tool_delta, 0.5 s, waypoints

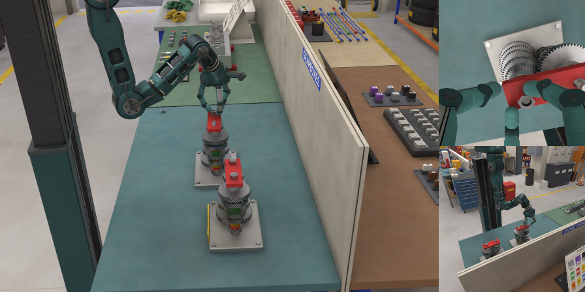R -36 690 1451, 0 100 0, -69 0 -72, 32, tips 0 -24 152, 22 13 153, -20 12 152. Base. Camera 914, -2 50 87, 100 4 0

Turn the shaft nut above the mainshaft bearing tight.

R496531500500500499499i497499499m500501500 B500500500
